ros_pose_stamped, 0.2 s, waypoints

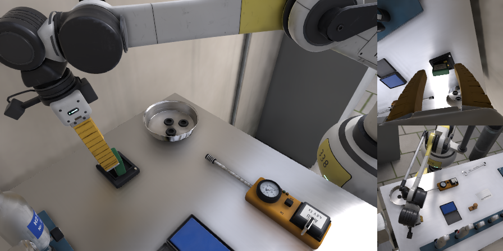R 750 79 77, -25 0 -97, 50 -85 -13, 74. Camera 591 448 492, -4 -73 -68, -100 4 2
pose: {position: {x: 0.7496, y: 0.0792, z: 0.0773}, orientation: {x: -0.955, y: -0.268, z: 0.120, w: 0.032}}
gripper: {position: 0.0740}

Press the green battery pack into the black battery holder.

pose: {position: {x: 0.7453, y: 0.0793, z: 0.0618}, orientation: {x: -0.956, y: -0.269, z: 0.115, w: 0.031}}
gripper: {position: 0.0738}
